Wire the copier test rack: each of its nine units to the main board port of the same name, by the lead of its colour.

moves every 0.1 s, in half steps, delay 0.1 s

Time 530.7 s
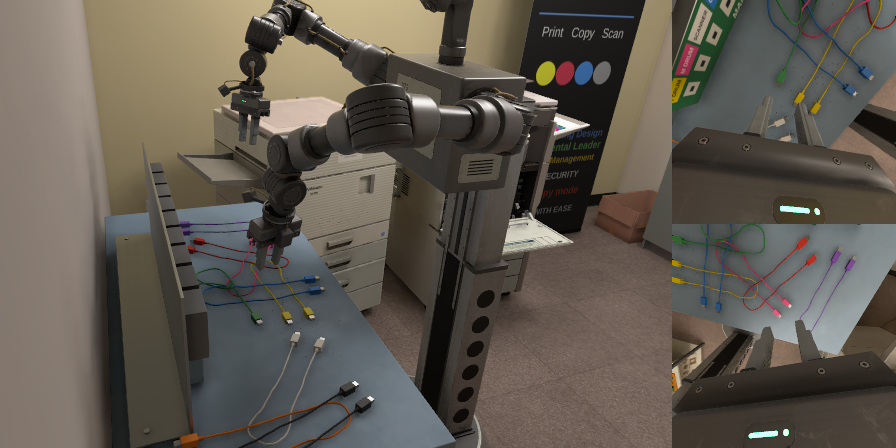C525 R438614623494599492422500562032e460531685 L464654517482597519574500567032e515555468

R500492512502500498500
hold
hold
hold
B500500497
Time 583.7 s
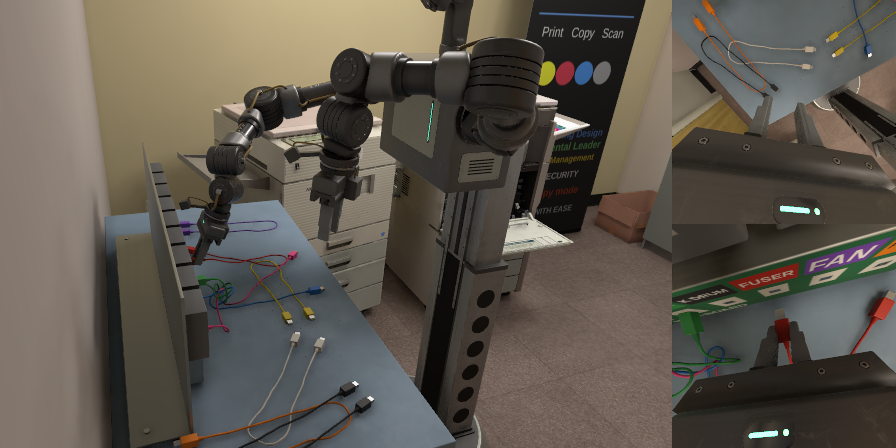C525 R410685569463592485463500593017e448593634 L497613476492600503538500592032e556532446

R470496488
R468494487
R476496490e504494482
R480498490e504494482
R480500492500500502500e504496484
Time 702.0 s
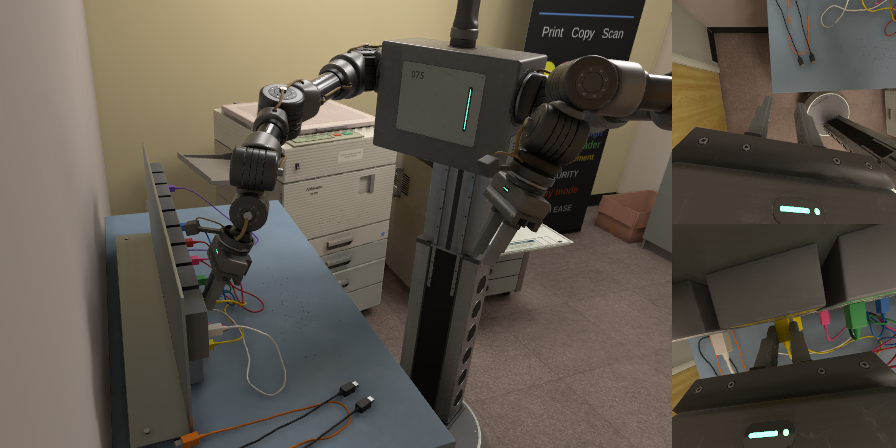C525 R439655474462591485463500593017e467573542 L559602441466594496487500599032e643536452

hold
hold
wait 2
R502502500
R504502500
hold
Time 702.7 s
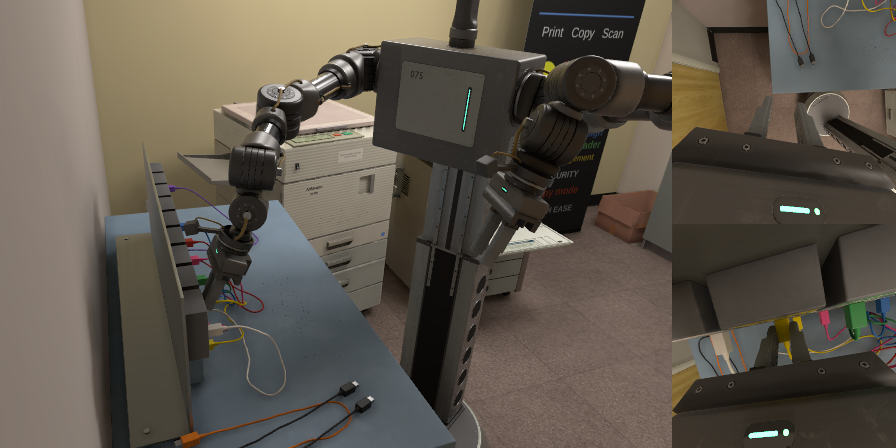C525 R439655474462591485463500593017e467573542 L559602441466594496487500599032e643536452

hold
R500500500500500500500
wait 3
R500500500500500500515
hold
hold
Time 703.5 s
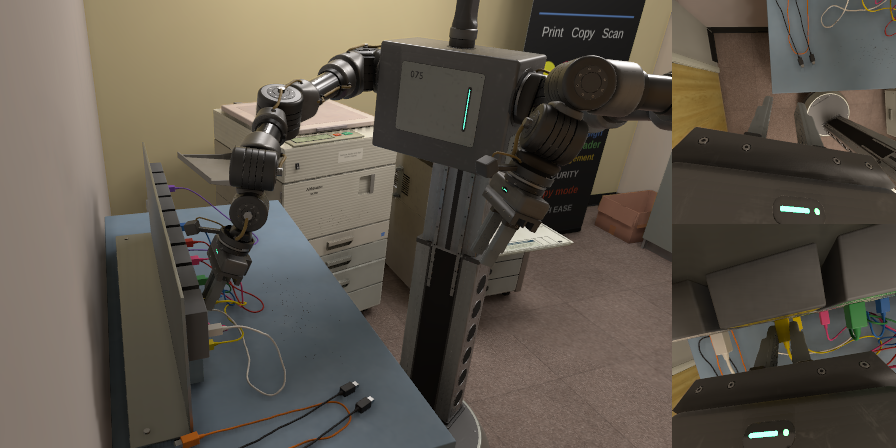C525 R439655474461591485463500593028e468573542 L559602441466594496487500599032e643536452

hold
R506492502 L506506504500502500500
R520474508500498498500 L520520512500508498500
R534454519500492498500 L540538521500516496500
R543438535500478498500 L561556531500524496500
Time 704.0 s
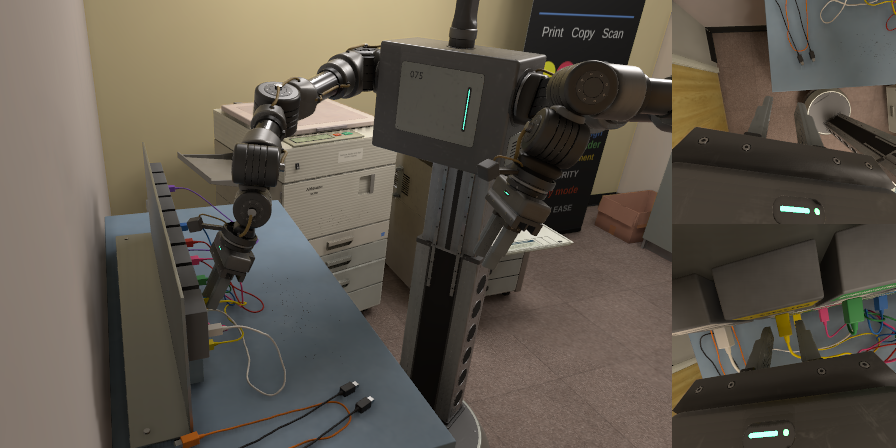C525 R442651476463591484461500592032e464570544 L563606443467595497493500600032e646538452

R545434549502460498500 L577572539500532494500
R539444559502444496500 L583580545500536494500
R533458563504434496500e417470581 L581578545500534494500
R525468566504430496500e423472585 L577576541500532494500
R525470566504428496500 L567564535498528494500
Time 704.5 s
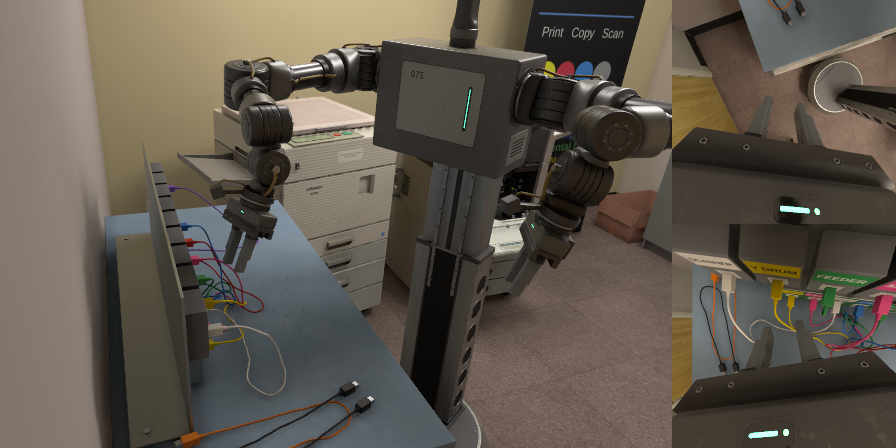C525 R451638488473592472428499569032e447563558 L580623452472596505518500598032e658547455

R525472566506428496500 L550550527498522494500
R527470566506428496500 L532530517500514496500
R523468570508428498500 L516514508
R517464576508428498500 L504504502
R511458582510428498500e465464579
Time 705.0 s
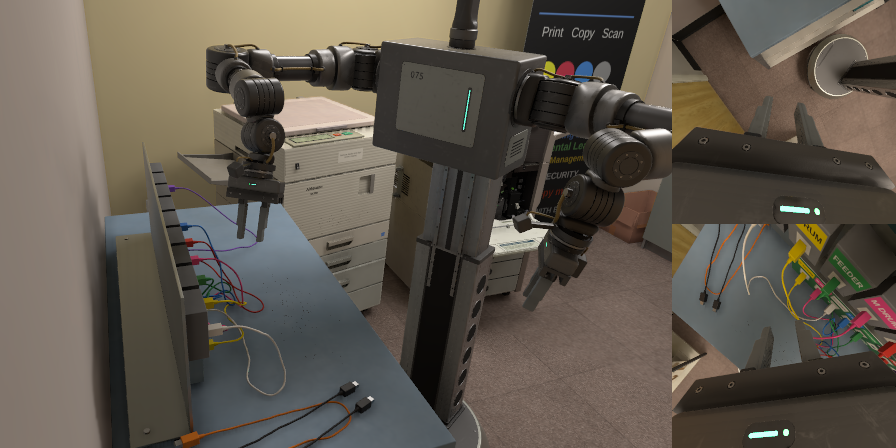C525 R458630506496594467400499509032e431556581 L590632457476597508532500595032e666553459

R502452594512428500500e471444580
R490442602514434502500e479424580
R474434608516442504500e489408580
R460430611520456506500e499400578
R448432605520470508500e509402572
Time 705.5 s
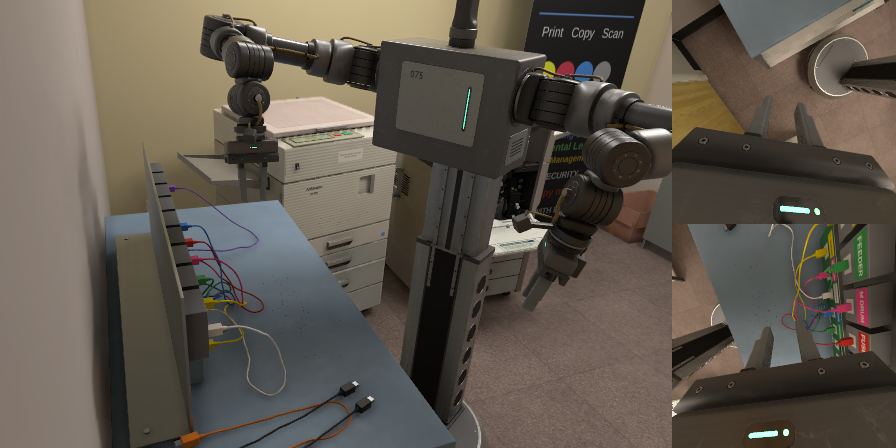C525 R454616531508598480409499458032e427538601 L590632457476597508532500595032e666553458

R444434597518480508500e515410568
R447444581516486506500e517426558
R459458563514490506500e515448540
R471472542510494504500
R486486520
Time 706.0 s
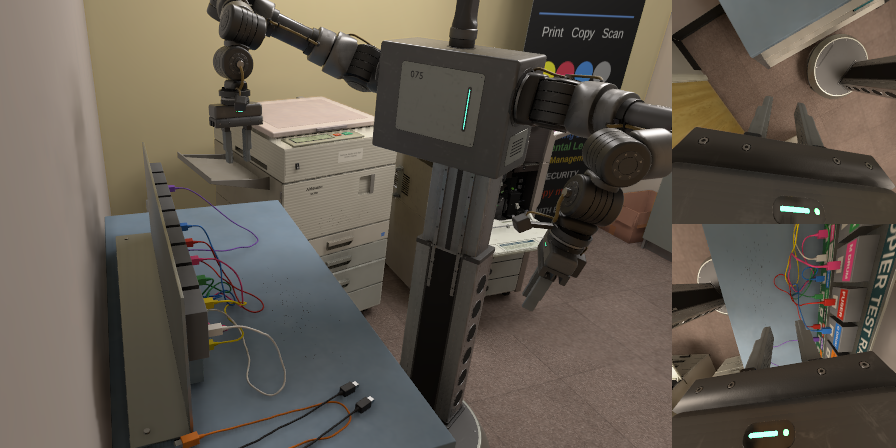C525 R443603550505600492415500447032e430522615 L590632457476597508531500595032e666553459

hold
hold
hold
hold
R500498500
R498498500
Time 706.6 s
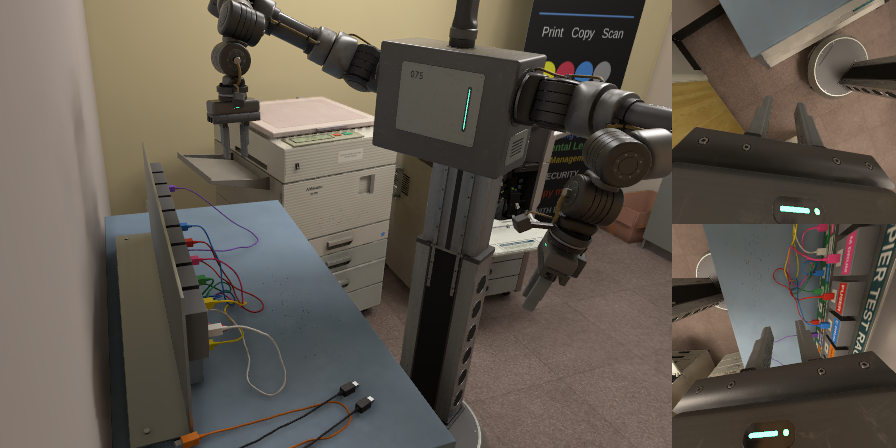C525 R442603551505600493415500447032e430522615 L590632457476597508531500595032e666553459

hold
hold
hold
B500500498
B500500489
B500500474
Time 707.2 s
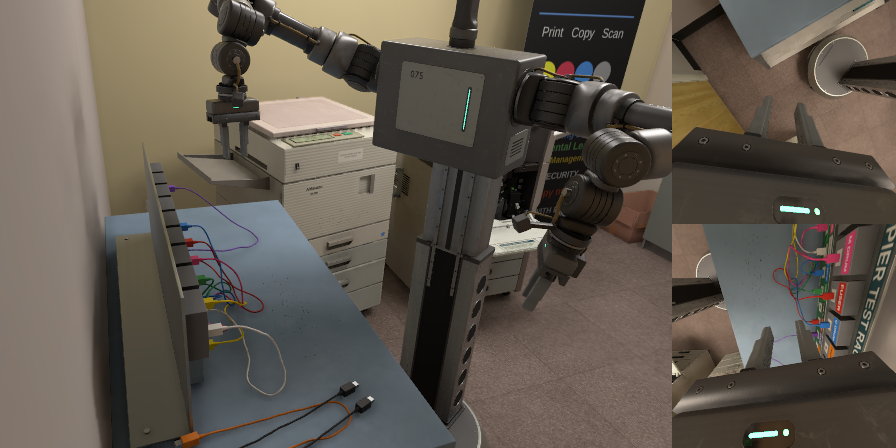C525 R442603552504600493415500448032e430522616 L589632457476597508532500595032e664553458

R498500502 B500500458
L494498502 B500500445
R496500506 B500500435
R498500506 B500500427
L498500502 B500500424
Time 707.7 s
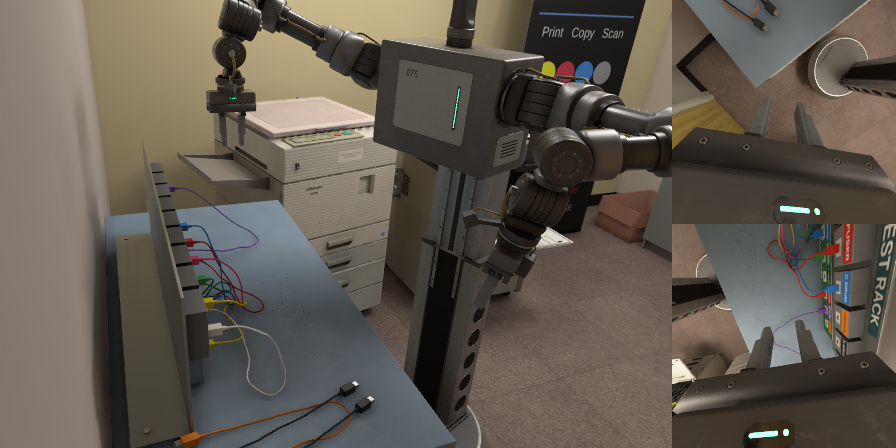C525 R435603580503600492406500466032e437522646 L561632458478597513550500586032e635553444

B500500423
B500500428
B500500432
B500500442
L502500500 B500500454
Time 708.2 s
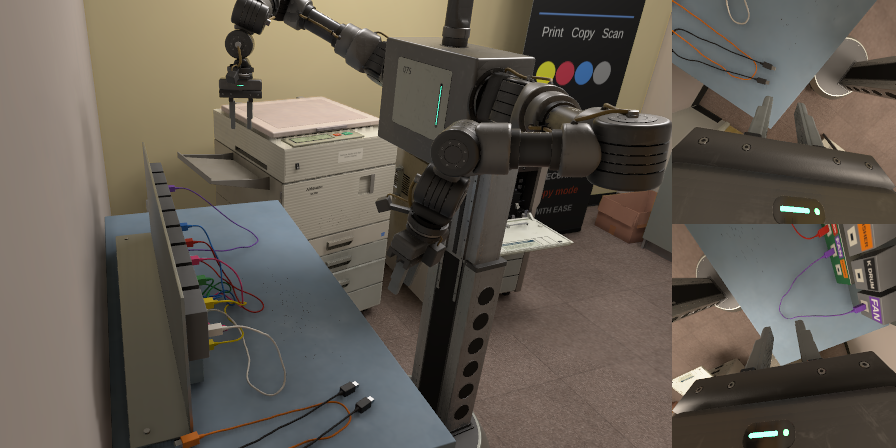C525 R436603616501600492400500490032e455522679 L527632467482597518570500571032e595553434

R500500498 L504500498 B500500469
B500500484
R502498492 L506500496
L504500496
hold
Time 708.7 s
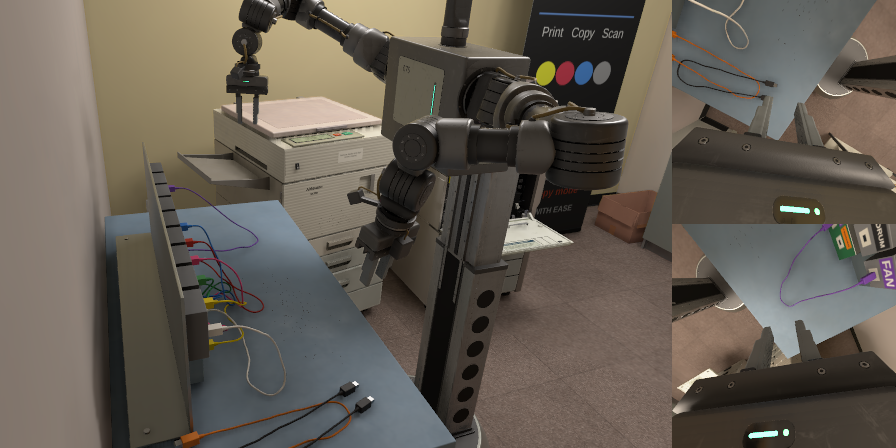C525 R438602624500600492400500496032e460522686 L520632470483597519574500567032e587553434

hold
hold
hold
R500500502
hold
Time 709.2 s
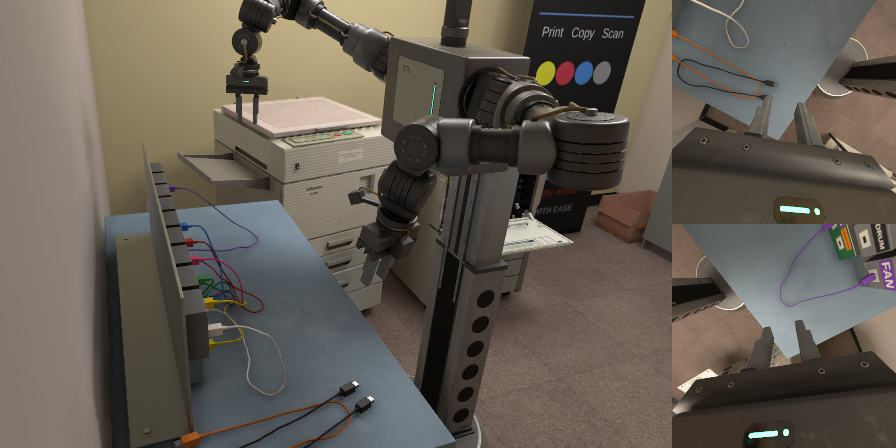C525 R438603624501600492400500496032e459522686 L520632470483597519574500567032e587553434

hold
hold
L496520494
L492544484
L488574472
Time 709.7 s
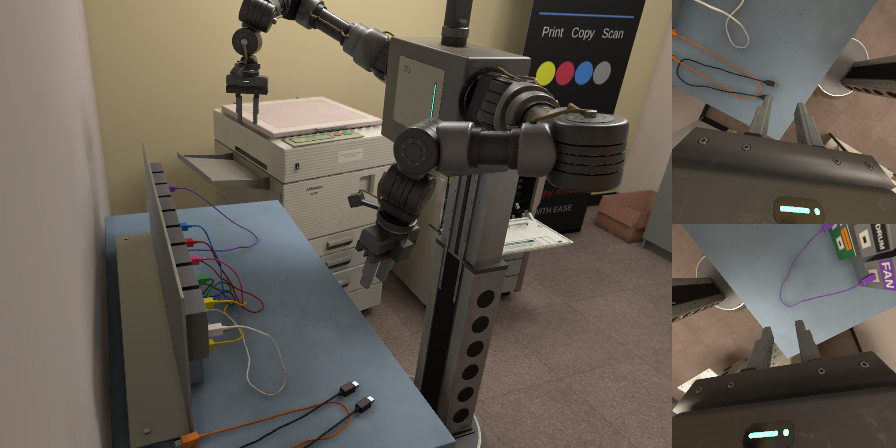C525 R438603624500600492400500496032e459522686 L519636468483597519574500567032e586554433

L483592464
L481608458
L479612456
L479614458e460542505
L479614460e456542507
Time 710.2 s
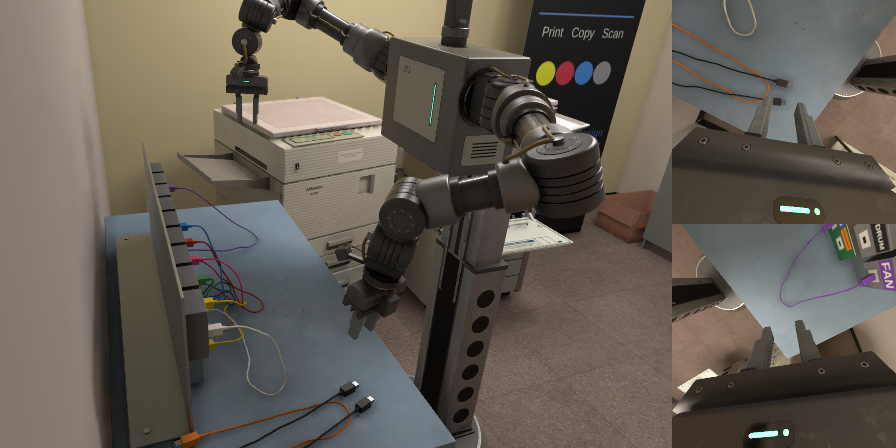C525 R438602624500600492400500496032e459522686 L514662459483597520574499567032e578564434

L483606466
L488598472
L492576484
L498556492
L500528498
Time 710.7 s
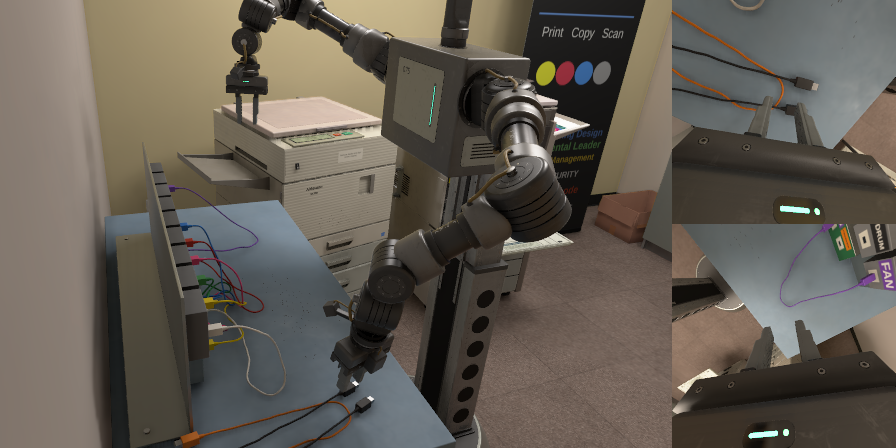C525 R438602624500600492400500496032e460522686 L512684453483597520574499567032e570575436

hold
L500500500
hold
hold
hold
L496516506500500500488
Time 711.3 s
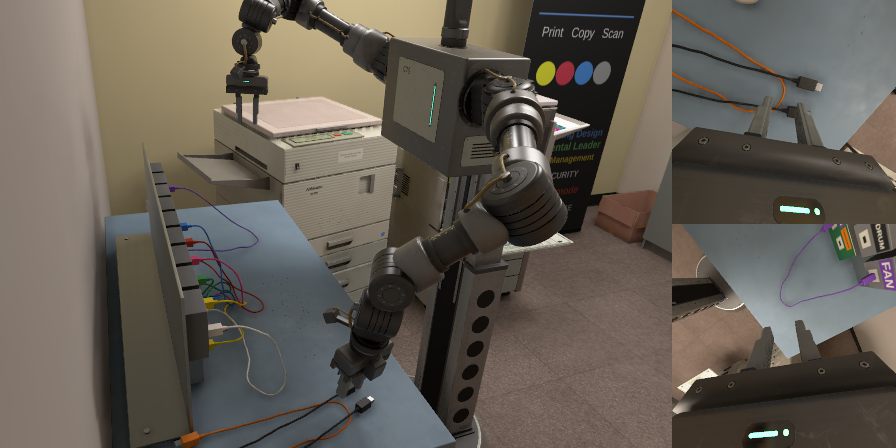C525 R438603624500600492400500496032e460522686 L512685453483597519574500567032e570576436

L492532510
L490546512
L492544506
L496540504
L500532502
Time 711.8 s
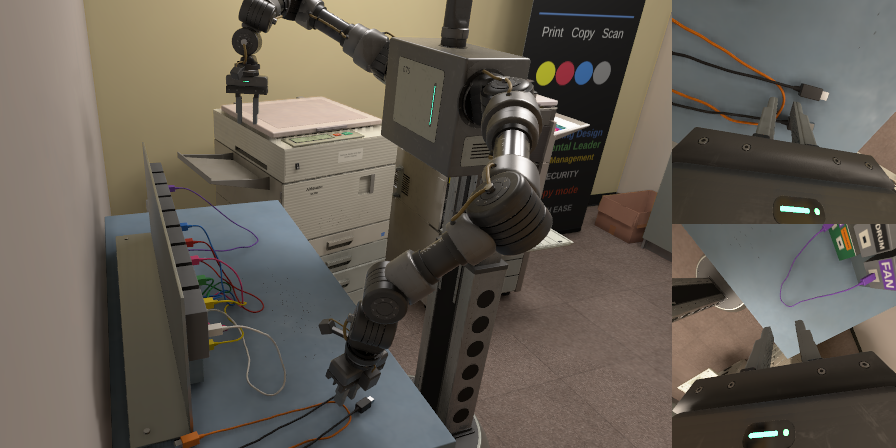C525 R437603624501600492400500496032e460522686 L510695455483597519574500567020e565582439

L500518500
hold
L500500500
L500500500500500500480
hold
hold
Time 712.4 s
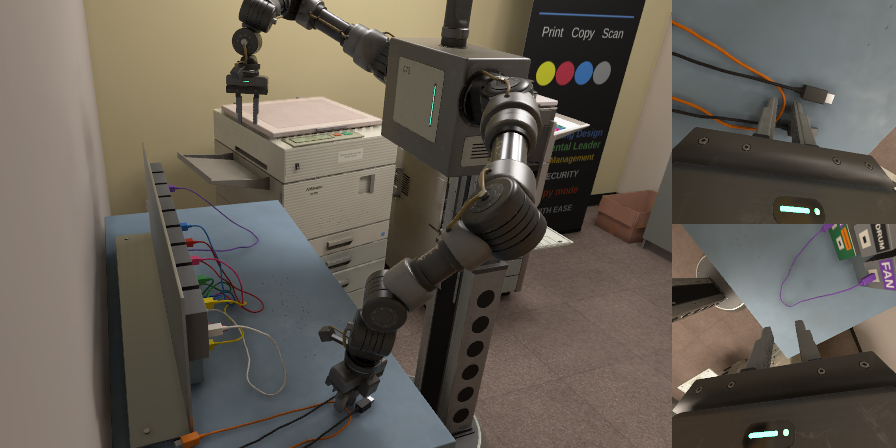C525 R438603624500600492400500496032e460522686 L510697455483597519574500567019e564584439

hold
hold
hold
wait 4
L500480500e502482496
L502456500e512468490
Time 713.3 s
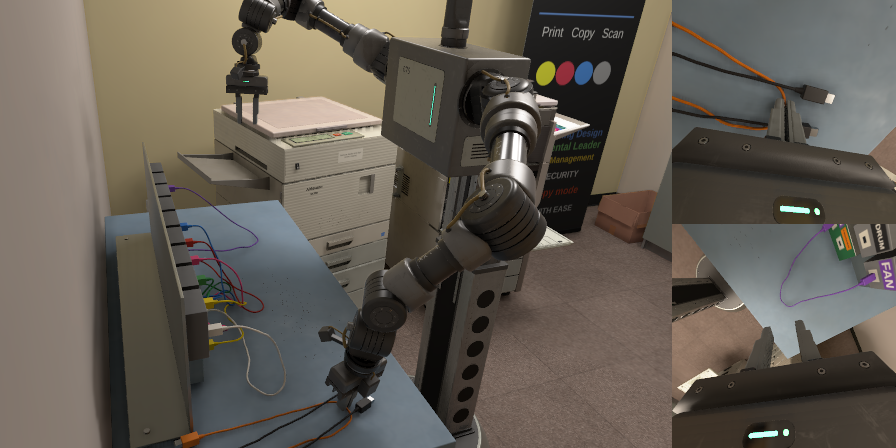C525 R438602624500600492400500496032e460522686 L510696455483597519574500567002e564583439

L502432500e520456486
L506420502e530452484
L508410500e534446483
L510406500
L508406500
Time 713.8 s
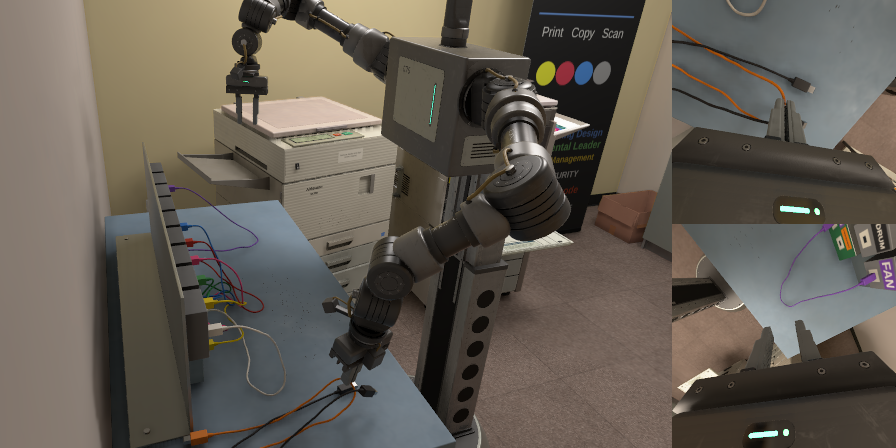C525 R438603624501600492400500496032e460522686 L511676455483597519574500567002e572570435

L508404500
L510408500
L508408500
L508406500
L508406500e526460500
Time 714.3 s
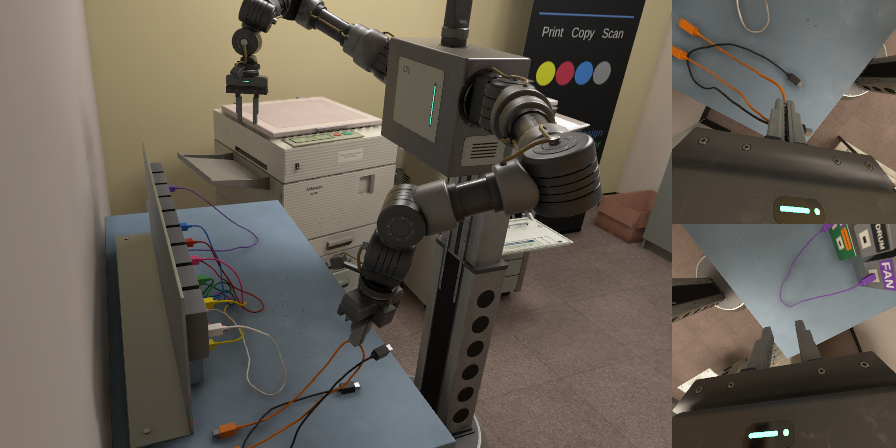C525 R438603624500600492400500496032e460522686 L513652454483597519574500567002e581560434

L508404502e524460500
L508406500e526464498
L508406500e520468502
L510406500e518470502
L510408500e518466502
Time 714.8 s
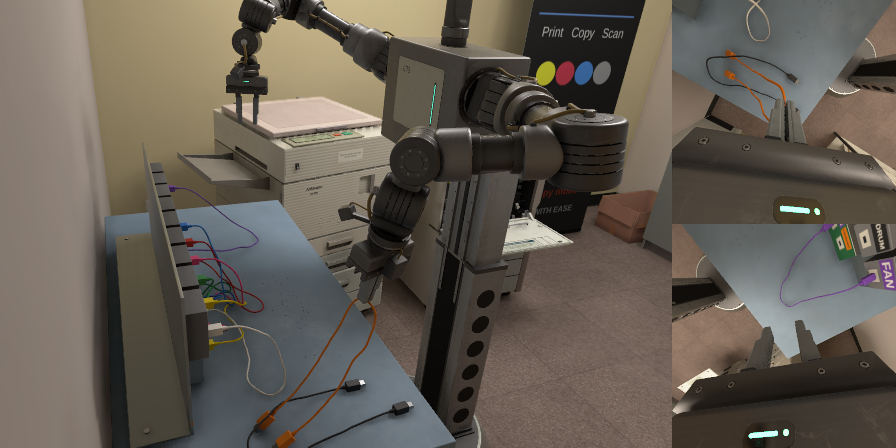C525 R438603624501600492400500496032e460522686 L516629454483597519574500567002e587552434

L508406500e512458504
L508406500e508446508
L508410502e508442510
L506424502e508448510
L504444500e506462508
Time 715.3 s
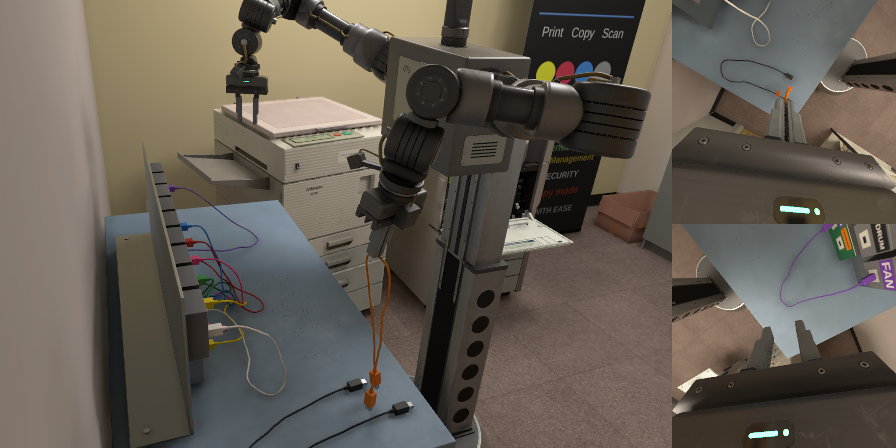C525 R438603624501600492400500496032e459522686 L518606454483597519574500567002e590540435

L502468500
hold
hold
hold
hold
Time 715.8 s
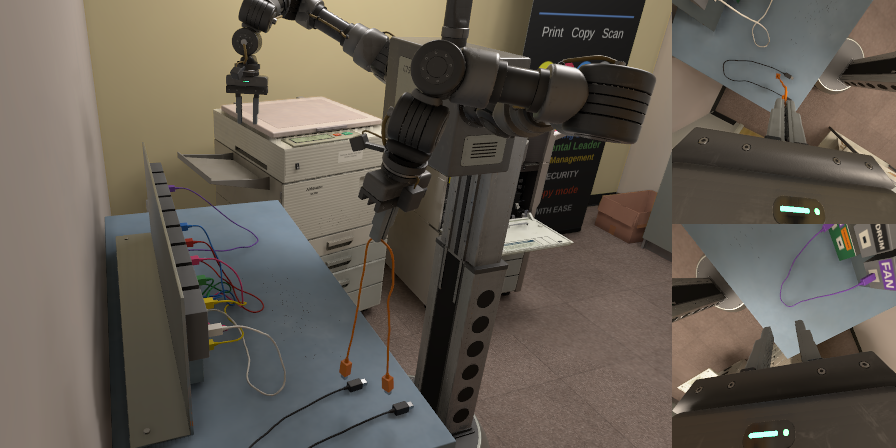C525 R438603624500600492400500496032e460522686 L518602454483597519574500567002e591537436

hold
hold
hold
hold
hold
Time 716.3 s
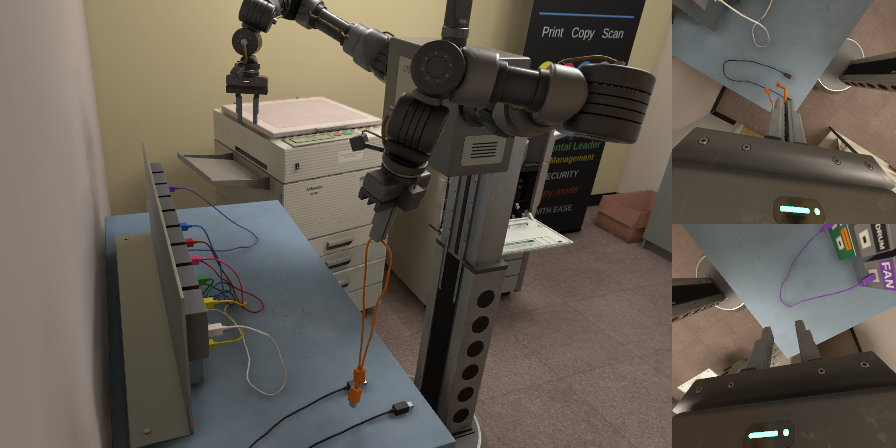C525 R438603624500600492400500496032e460522686 L518602454483597519574500567002e591537436

hold
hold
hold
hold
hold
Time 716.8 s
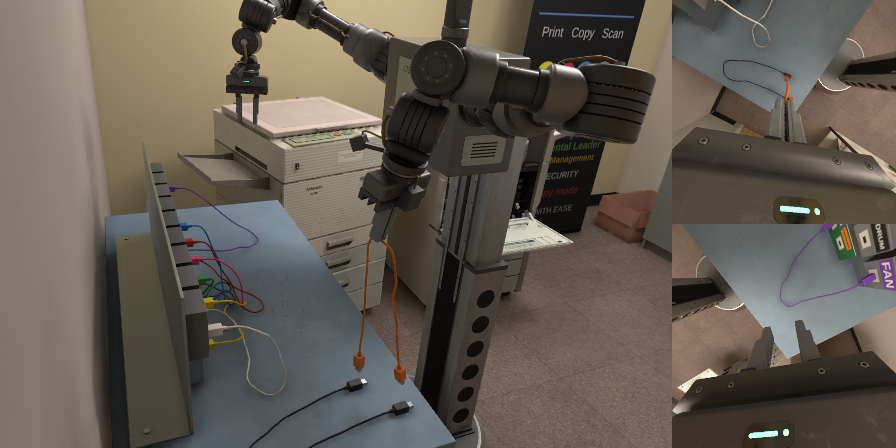C525 R438603624500600492400500496032e460522686 L518602454483597519574500567002e591537436

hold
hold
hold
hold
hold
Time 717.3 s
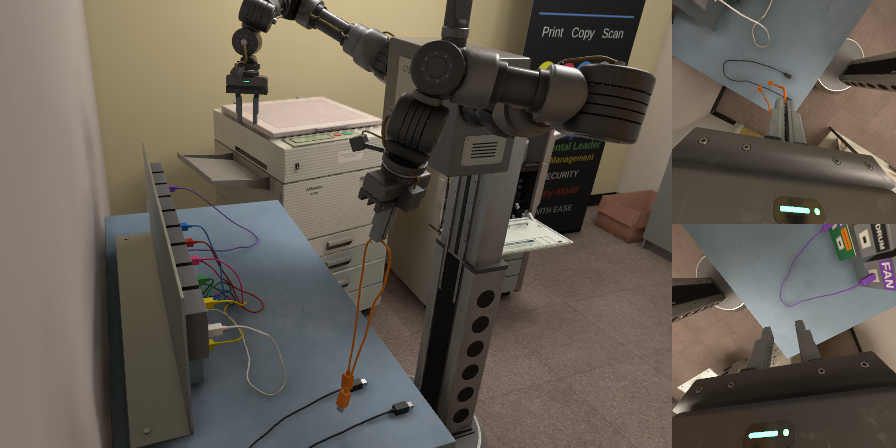C525 R438603624500600492400500496032e460522686 L518602454483597519574500567002e591537436

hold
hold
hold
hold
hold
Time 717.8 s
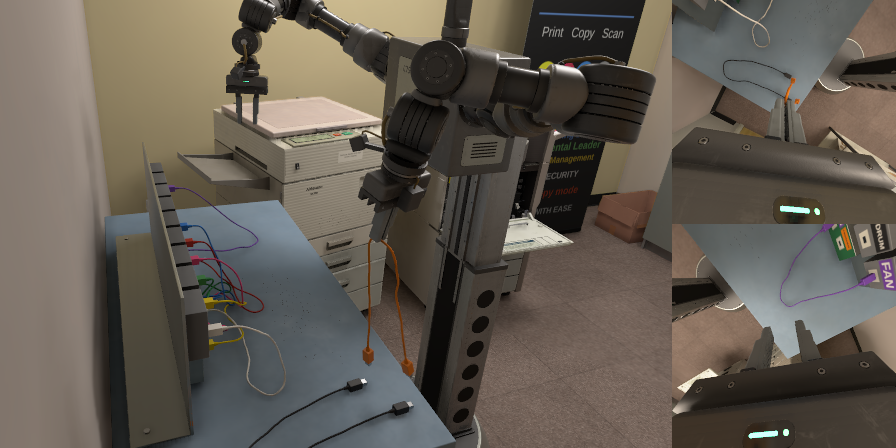C525 R438603624500600492400500496032e460522686 L518602454483597519574500567002e591537436

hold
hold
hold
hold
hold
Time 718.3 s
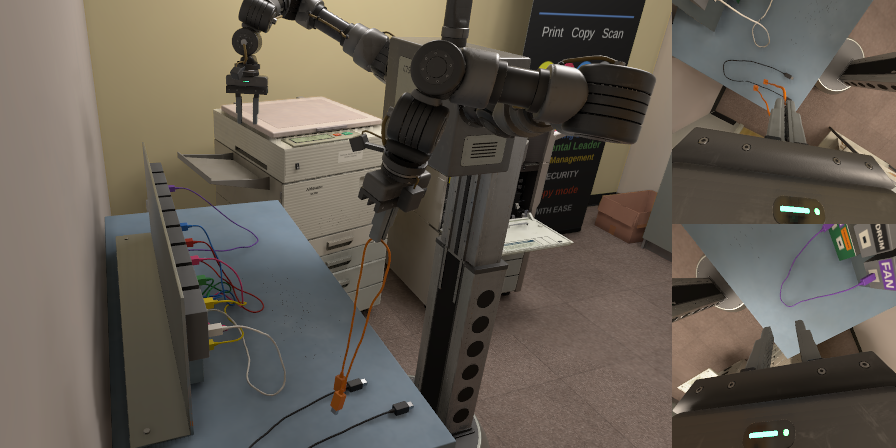C525 R438603624500600492400500496032e460522686 L518602454483597519574500567002e591537436

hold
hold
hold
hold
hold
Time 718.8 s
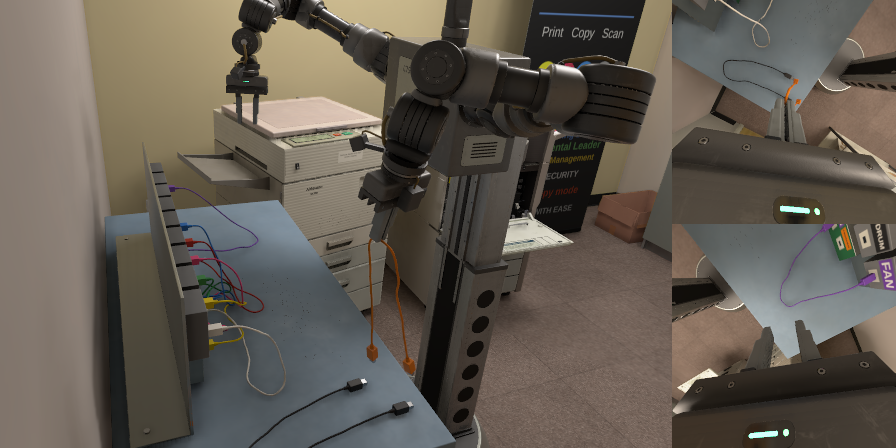C525 R438603624500600492400500496032e460522686 L518602454483597519574500567002e591537436

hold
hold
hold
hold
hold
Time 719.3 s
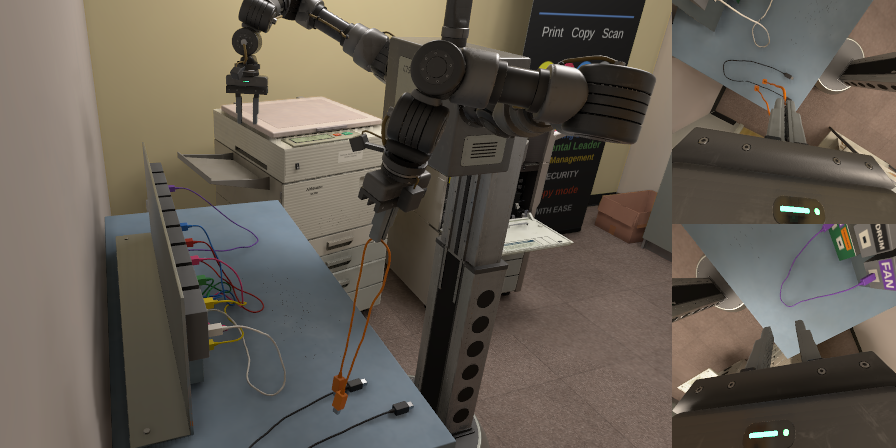C525 R438603624500600492400500496032e460522686 L518602454483597519574500567002e591537436

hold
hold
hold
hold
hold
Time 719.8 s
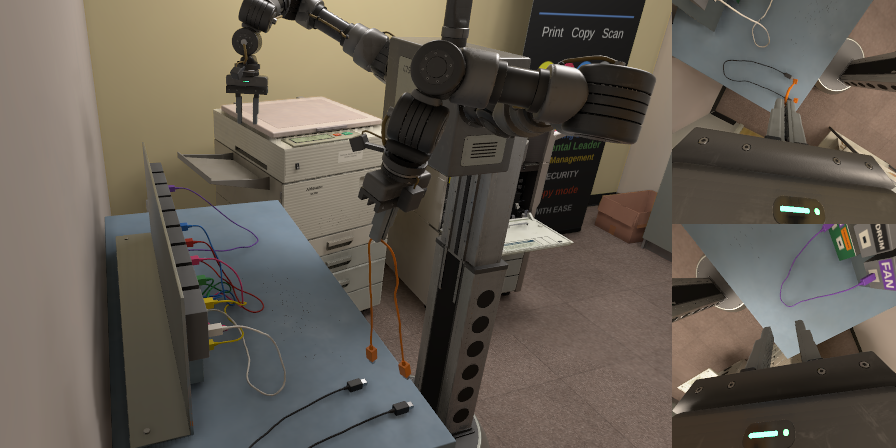C525 R438603624500600492400500496032e460522686 L518602454483597519574500567002e591537436

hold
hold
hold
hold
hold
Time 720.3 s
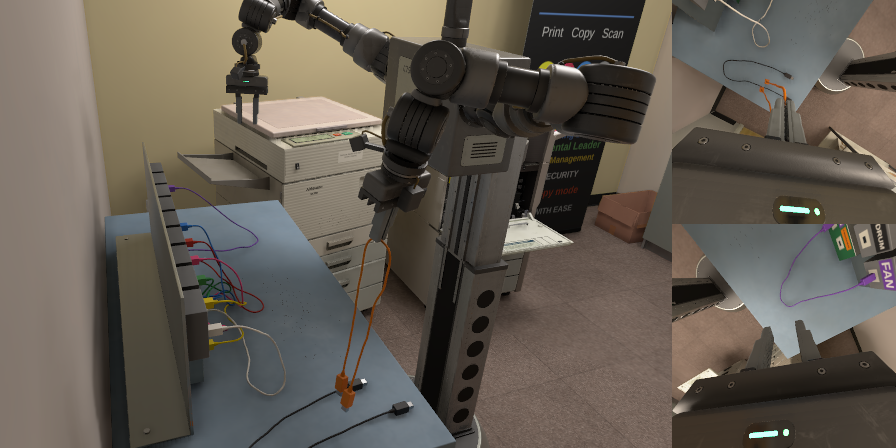C525 R438603624500600492400500496032e460522686 L518602454483597519574500567002e591537436

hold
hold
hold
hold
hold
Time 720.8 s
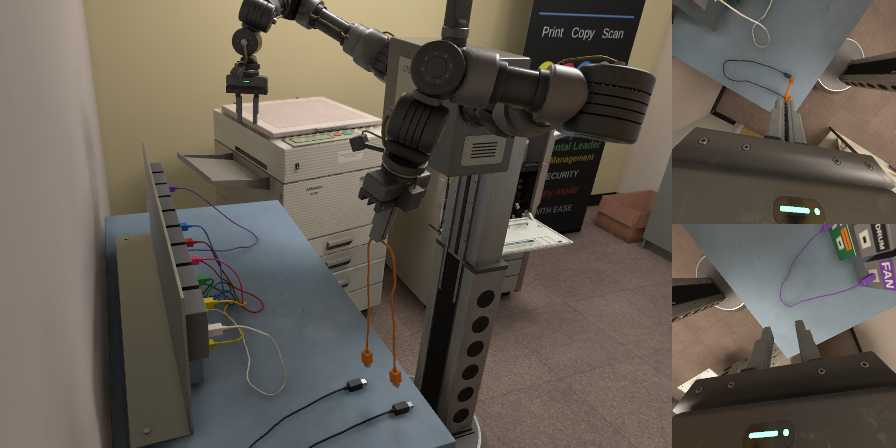C525 R438603624500600492400500496032e460522686 L518602454483597519574500567002e591537436

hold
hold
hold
L496500514498514500500e492488502
L494500530498530498500e476472506
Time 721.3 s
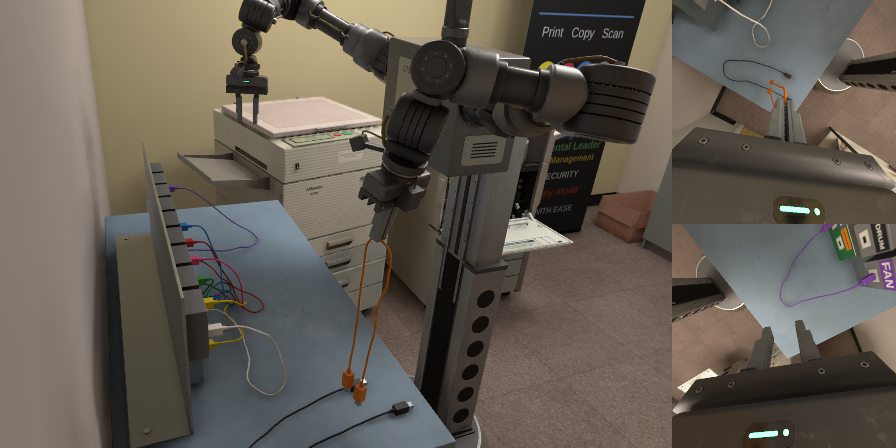C525 R438602624500600492400500496032e459522686 L518602455483597519576500565002e590536436

L491500546496546496500e460460511
L487500554494552496500
L485500560492556498500
L485500562492558498500
L487500560494560498500
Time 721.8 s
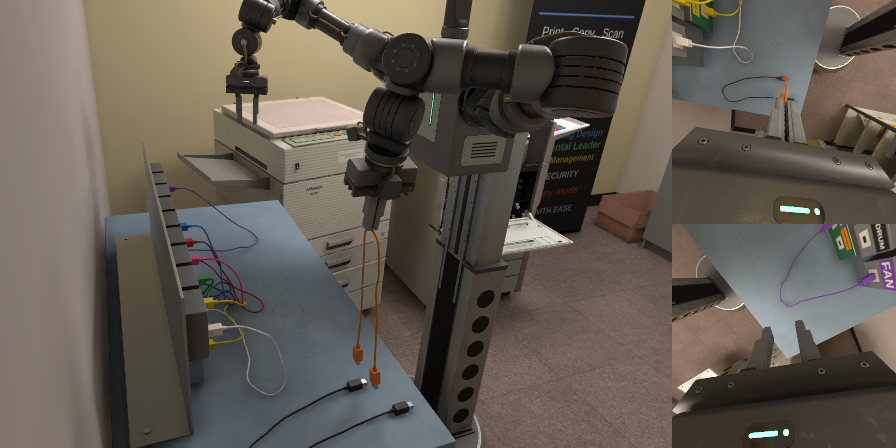C525 R438603624500600492400500496032e460522686 L515603468495598518597500525002e578528439

L487500558494558498500
L487500560492558500500
L487500560492558500500e438468527
L487502562492560502500e438468531
L485500560494558502500e441470533
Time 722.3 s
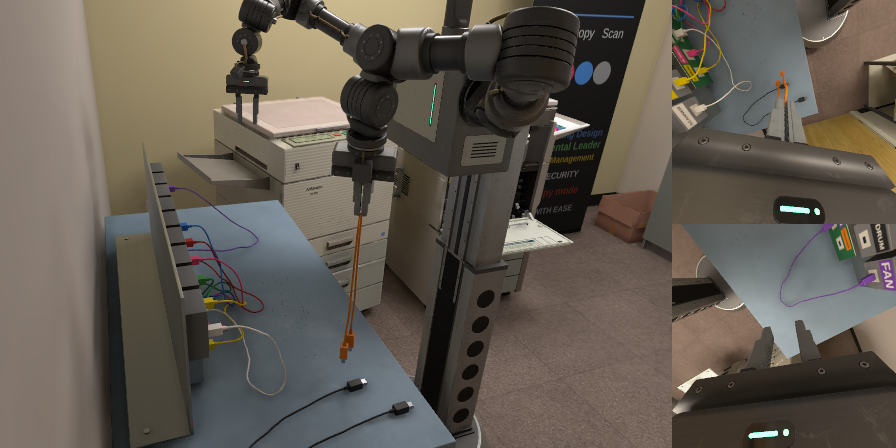C525 R438602624500600492400500496032e459522686 L512603483503599512597500475002e562520445

L485500560494558504500
L485500560494558504500
L487504562494558506500
L485508566496558506500
L481514572496556506500
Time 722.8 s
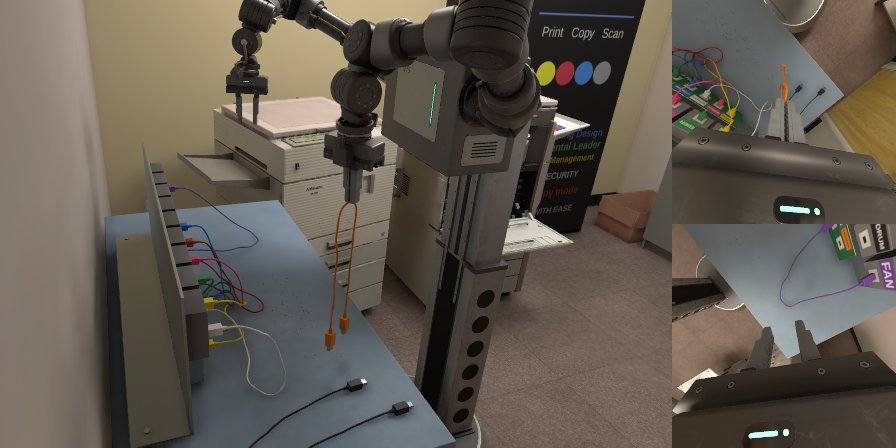C525 R438603624500600492400500496032e459522686 L508604499504600505572501431002e547515454

L479522580498554506500
L475532586500548508500
L473538586504540508500
L475548582506530506500
L475554578508518504500
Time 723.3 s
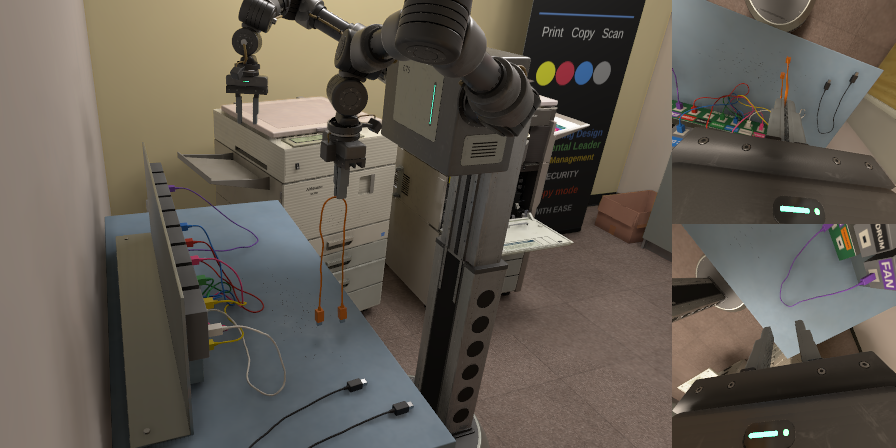C525 R438603624500600492400500496032e459522686 L502612520500600504540504409002e528518466

L475560574510508504500
L475562570510502504500
L477564570510500504500
L477562568510500502500e449552541
L477562570510500502500e451556545
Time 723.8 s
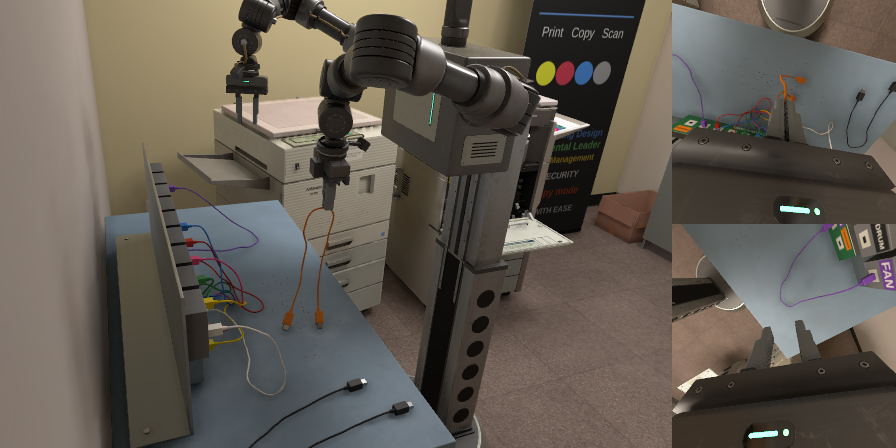C525 R438603624500600492400500496032e459522686 L496628538498599512537512408002e513532476

L475560568510500504500e457558541
L475562570510500504500
L475562568510500502500
L477562568508500502500
L479558564508500502500
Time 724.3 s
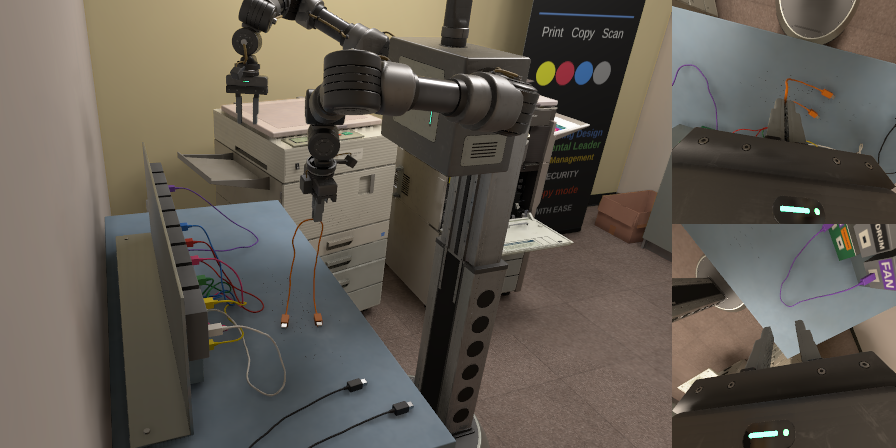C525 R438603624500600492400500496032e460522686 L490644555497598520536520409002e502548487

L487538544506500502500
hold
hold
L502498498
hold
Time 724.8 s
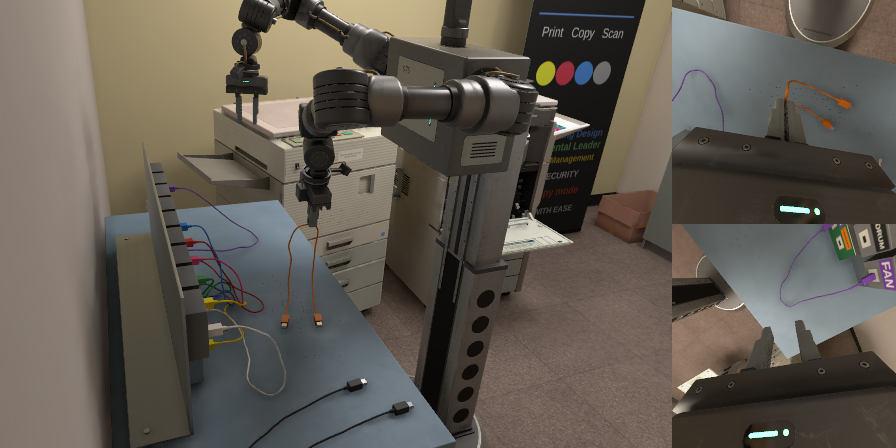C525 R438602624500600492400500496032e460522686 L488648561496597523536523409002e500553491

hold
L490524528504500502500
L481548554508500502500
L477564570510500502500
L475564570508500502500e483560554
